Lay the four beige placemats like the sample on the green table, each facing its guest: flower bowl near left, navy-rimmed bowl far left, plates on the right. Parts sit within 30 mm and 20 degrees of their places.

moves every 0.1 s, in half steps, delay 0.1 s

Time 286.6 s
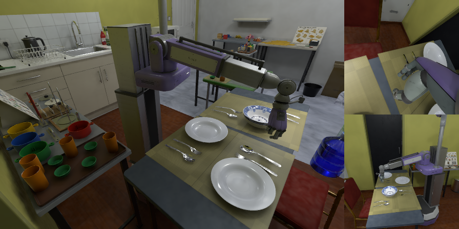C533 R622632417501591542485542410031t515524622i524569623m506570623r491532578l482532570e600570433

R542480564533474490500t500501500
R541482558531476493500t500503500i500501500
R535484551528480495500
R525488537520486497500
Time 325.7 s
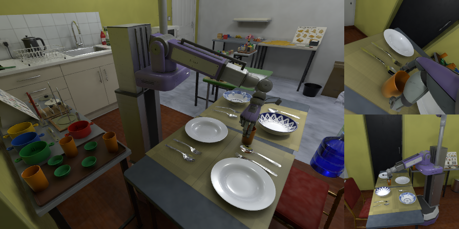C533 R595636421500600500434500424074t515503622i524593622m506593623r492531579l482532570e588579454

R493458498
R487440497t500498500i500501500m500501500
R473422492500502500500m500502500
R458416487500504500500
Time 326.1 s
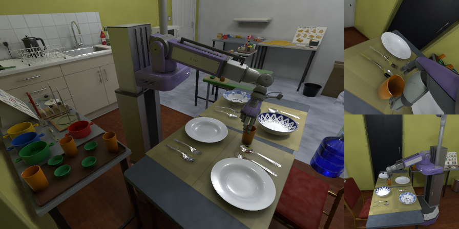C533 R592625421500600500434500425076t515502622i524593622m506593623r492531579l482532570e585569454

R438422480500506500500
R423436471500508500500
R410456458500510500500
R408476442500512500500
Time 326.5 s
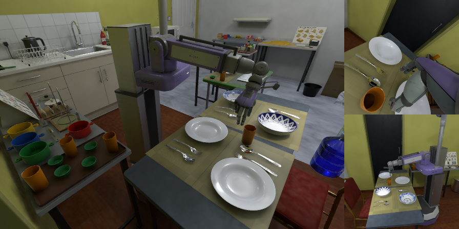C533 R581613416500600500431500427077t515502622i524594622m506594623r492531579l482532570e577560452

R413490426500514500500
R416498413499514502500
R417500409499514502500
R415500409498512500500
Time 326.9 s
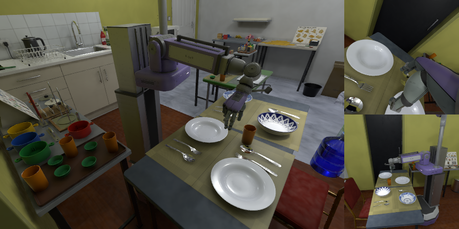C533 R561611400500600501424501435078t515502622i524594622m506594623r492531579l482532570e561557437

R409500413498512500500
R406500417498510500500
R402500425499510502500
R396500428499510502500
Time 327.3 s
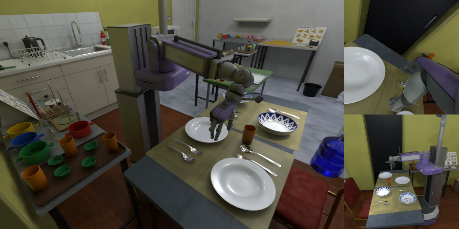C533 R546611385501600501420501440078t515502622i524594622m506594623r492531579l482532570e551557426

R392500435498510500500
R389500440498510500500
R389500446498510500500
R388500451499510502500
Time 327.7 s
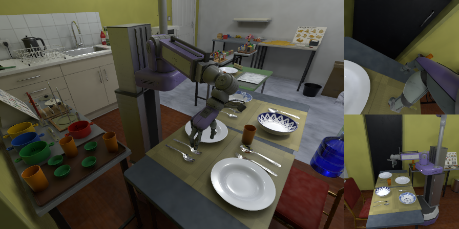C533 R522611372501600500416501446078t515502622i524594622m506594623r492531579l482532570e531557412

R383500456499510502500
R382500462500510502500
R380500469500508500500
R379500473498508500500
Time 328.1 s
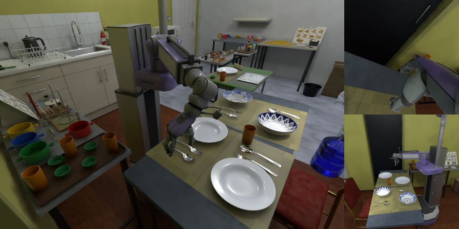C533 R498611365501600501413501451078t515502622i524594622m506594623r492531579l482532570e514557405

R376500478499510502500
R377500484499510502500
R374500491499510502500
R376500497499510502500
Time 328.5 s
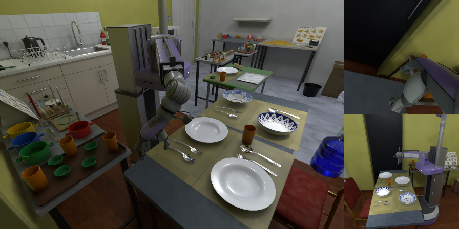C533 R474611362501600500410501457078t515502622i524594622m506594623r492531579l482532570e495557402

R375500503500510502500
R377500509500510502500
R376500515500510502500
R378500521499512502500
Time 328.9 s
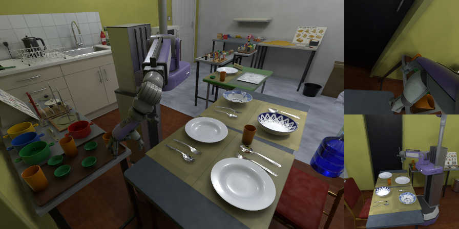C533 R450611363501600501407501463078t515502622i524594622m506594623r492531579l482532570e476557402

R379500527498512500500
R382500530500512500500
R381500526500512502500
R382500516500514502500
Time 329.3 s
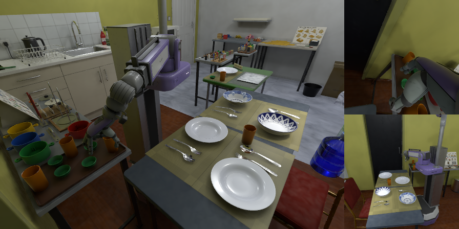C533 R429611368501600500405501470078t515502622i524594622m506594623r492531579l482532570e462557404

R383500499499514502500
R381500485500512502500
R382500473500512502500
R381500467500512502500
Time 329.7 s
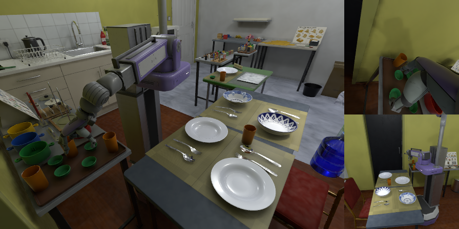C533 R403611368501600500402501479078t515502622i524594622m506594623r492531579l482532570e439558399

R383500464499512502500
R383500464499512502500
R384504464499512502500
R388510463500510502500
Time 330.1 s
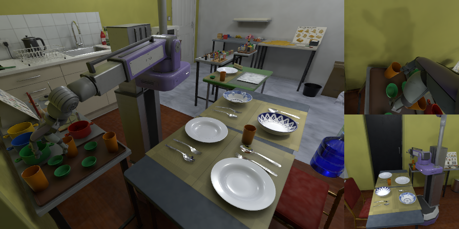C533 R379611361501600500401501487078t515502622i524594622m506594623r492531579l482532570e419558390

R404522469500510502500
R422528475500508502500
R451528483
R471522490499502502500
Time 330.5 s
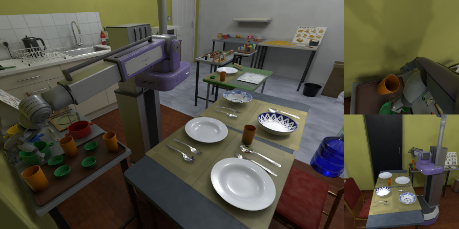C533 R363616356501600501400501492078t515502622i524594622m506594623r492531579l482532570e404563382

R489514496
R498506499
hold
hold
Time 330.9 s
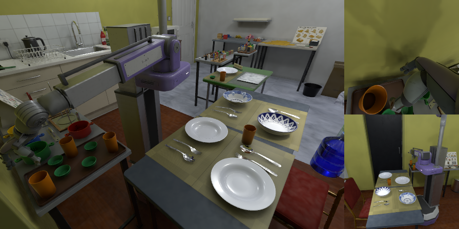C533 R361618356500600500400500492078t515502622i524594622m506594623r492531579l482532570e403565382

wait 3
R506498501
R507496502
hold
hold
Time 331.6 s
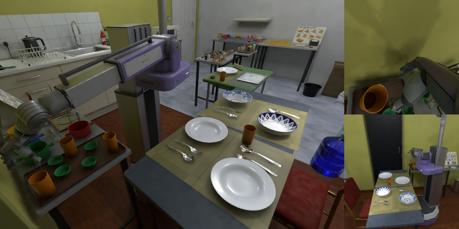C533 R361618356500600500400500492078t515502622i524594622m506594623r492531579l482532570e403565382

hold
R515498494
R528498487
R546498479
R556498476
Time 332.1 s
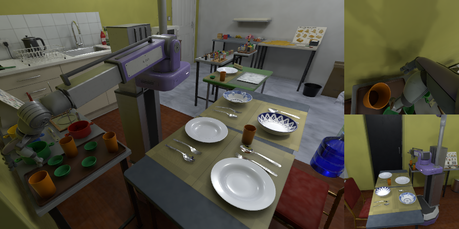C533 R366618353500600500400500492078t515502622i524594622m506594623r492531579l482532570e407565380

R552498477
R538498485
R520498491
R510498498
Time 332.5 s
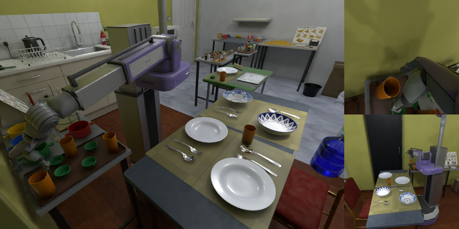C533 R374618350500600500400500492078t515502622i524594622m506594623r492531579l482532570e414565377

R504498499
hold
hold
hold
R502506501
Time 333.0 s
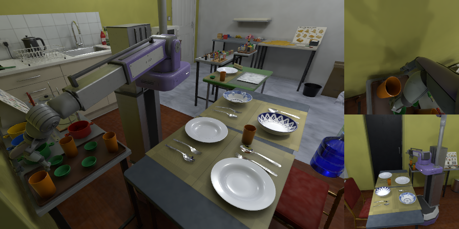C533 R374618350500600500400500492078t515502622i524594622m506594623r492531579l482532570e414565377

R502518500
R502536500
R502548500
R502552500
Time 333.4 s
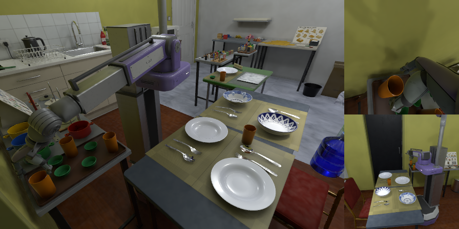C533 R374623349500600500400500492078t515502622i524594622m506594623r492531579l482532570e414568377

R502546500
R502534500
R502520501
R502508501
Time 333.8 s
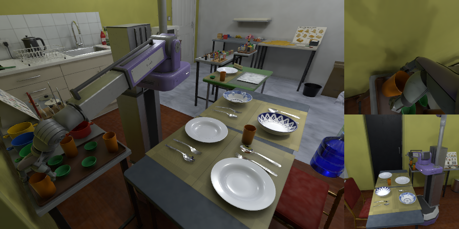C533 R374632349500600500400500492078t515502622i524594622m506594623r492531579l482532570e414577376

R502502501
hold
Rt500501500i499498500m500499500
Rt500504500i499495501m500496500
Ri500496501
Rt500504501i500494501m500496500
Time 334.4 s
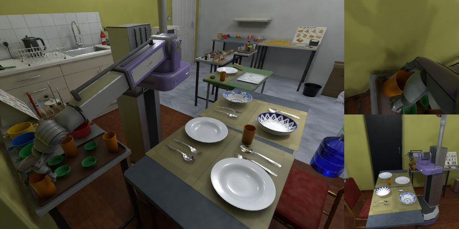C533 R374633349500600500400500492073t515504622i523590623m506592623r492531579l482532570e414577376

Rt500503500i500495500m500495500
Rt500503500m500495500
Rt500503500i500497500m500495500
Rt500503500i500495500m500495500
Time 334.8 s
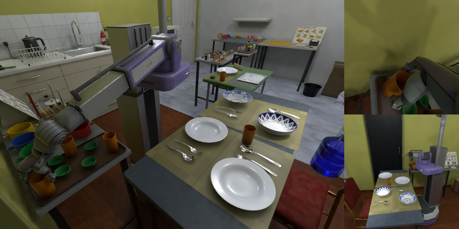C533 R374633349500600500400500492063t515508622i523585623m506586623r492531579l482532570e414577376

Rt500503500i500495500m500495500
Rt500503500m500495500
Rt500503500i500496500m500495500
Rt500504500i500495500m500494500
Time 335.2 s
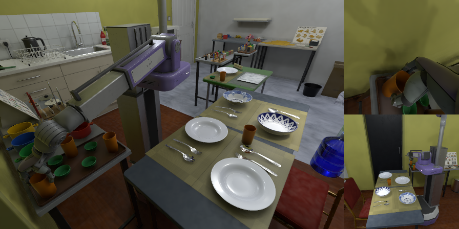C533 R374633349500600500400500492053t515511622i524579623m506580623r492531579l482532570e414577376

Rt500499500i500499500m500499500
Rt500507499i500498500m500497499r500500498
Rt501515498i500495500m500494498r500499496l501499497
Rt501520496i499491499m500491497l501499496
R502496501t501518497m500490498r500499496l502499496
R502490501t501519497i499489499m500488498r500499496l502499496
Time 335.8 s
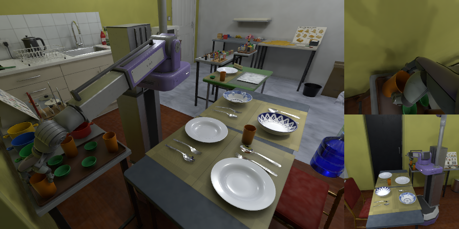C533 R374633349500600500400500492050t516514622i524578623m506579623r492530576l483531567e414577376

R502480501r500499496l501499496
R502460500t501519496r500499496l501499496
R502440500t501520496r500499496l501500497
R502418500r500499496l501500497
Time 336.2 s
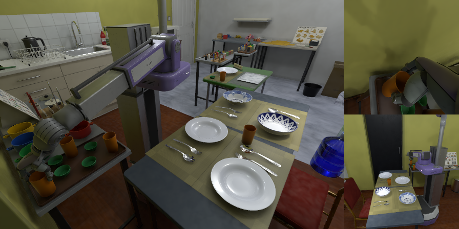C533 R374629349500600500400500492050t515513622i524577623m506578623r492529572l484530562e414574376

R502406501r500499496l500500498
R502404501
R500410502r500500496l500501499
R500430502
